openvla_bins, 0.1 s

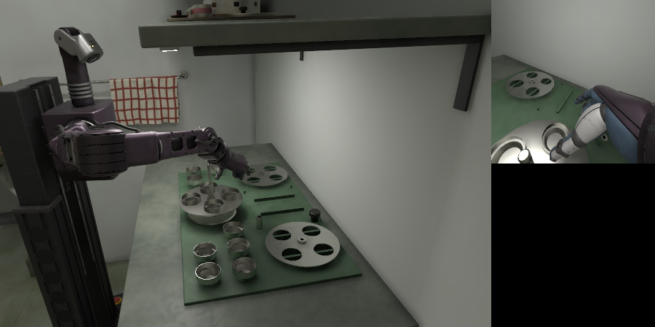R -36 34 1009, -11 64 76, 97 -11 23, 57, tips 13 -8 104, 13 86 104, 5 37 60, -9 34 51, -18 33 47. Base. Camera 1424, -3 -92 -39

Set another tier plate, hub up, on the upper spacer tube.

139 122 144 127 144 133 184 128 128 128 128 128 128 128 128 128 128 128 128 128 128 129 128 128 128
